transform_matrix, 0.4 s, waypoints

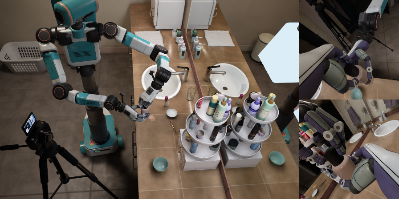R 491 334 383, -16 94 -30, 99 16 -5, 40, tips 15 16 122, 20 70 123, 4 72 123, -13 73 119, -28 67 107. L 486 331 452, -1 0 -100, -46 89 0, 44, tips 15 -18 122, 24 -77 123, 6 -77 122, -9 -31 78, -19 -32 70. Camera 1401 96 1602, -63 18 -76, 22 97 4
right matrix: -0.004 0.986 -0.164 0.491 0.303 0.158 0.940 0.334 0.953 -0.046 -0.300 0.383; gripper: 0.040; thumb: 0.015 0.016 0.122; index: 0.020 0.070 0.123; middle: 0.004 0.072 0.123; ring: -0.013 0.073 0.119; little: -0.028 0.067 0.107
left matrix: -0.890 -0.455 -0.006 0.486 -0.455 0.890 0.000 0.331 0.005 0.002 -1.000 0.452; gripper: 0.044; thumb: 0.015 -0.018 0.122; index: 0.024 -0.077 0.123; middle: 0.006 -0.077 0.122; ring: -0.009 -0.031 0.078; little: -0.019 -0.032 0.070

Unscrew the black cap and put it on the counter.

right matrix: 0.003 0.986 -0.168 0.489 0.312 0.158 0.937 0.335 0.950 -0.055 -0.308 0.385; gripper: 0.026; thumb: 0.017 0.050 0.111; index: 0.020 0.051 0.118; middle: 0.004 0.062 0.120; ring: -0.012 0.068 0.119; little: -0.029 0.066 0.107
left matrix: -0.935 0.354 0.001 0.484 0.354 0.935 -0.001 0.332 -0.002 -0.001 -1.000 0.452; thumb: 0.015 -0.019 0.122; middle: 0.006 -0.078 0.122; ring: -0.008 -0.032 0.078; little: -0.018 -0.032 0.070
